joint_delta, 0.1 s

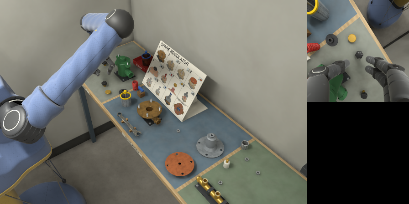R joints 122 11 -117 106 -62 24 54, 691 74 112, 1 0 -100, -64 77 -1, 43, tips 0 -34 176, 15 32 178, -15 33 178. Torso joints 566. Base. Camera -140 -1196 1233, 51 52 -68, 70 -72 -2

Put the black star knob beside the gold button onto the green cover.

R481500497508505479523500t500499500i500500500m500500500 B500500500
